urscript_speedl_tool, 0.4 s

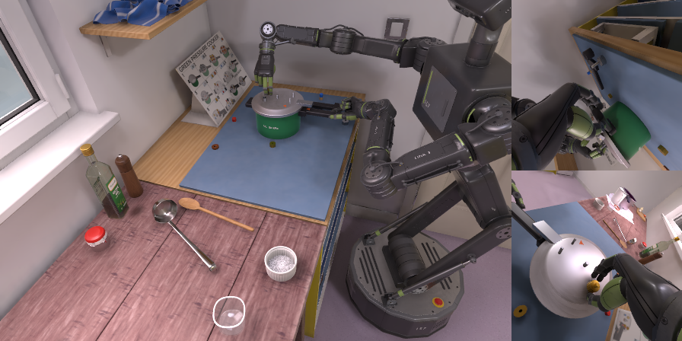R 6 706 1275, -1 100 0, -19 0 -98, 31, tips 15 24 124, 24 69 125, 7 70 125, -10 40 66, -21 39 60. L 248 762 1142, -91 30 28, -36 -27 -89, 23, tips 15 -27 124, 24 -65 125, 6 -67 125, -10 -43 56, -22 -42 51. Base. Camera 877, -5 67 74, 100 7 0

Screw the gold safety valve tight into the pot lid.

speedl(in_tool([-0.001, 0.000, 0.001, 0.00, 0.01, 0.14]), a=5) # right
rq_move(206) # right
set_thumb([0.000, 0.018, 0.000]) # right
set_index([0.000, -0.017, 0.000]) # right
set_middle([0.000, -0.017, 0.000]) # right
set_ring([0.000, 0.000, 0.000]) # right
set_little([0.000, 0.000, 0.000]) # right
speedl(in_tool([0.000, 0.000, 0.000, 0.00, 0.00, 0.00]), a=5) # left
rq_move(232) # left
set_thumb([0.000, 0.000, 0.000]) # left
set_index([0.000, 0.000, 0.000]) # left
set_middle([0.000, 0.000, 0.000]) # left
set_ring([0.000, 0.000, 0.000]) # left
set_little([0.000, 0.000, 0.000]) # left
set_base([0.000, 0.000, 0.000])
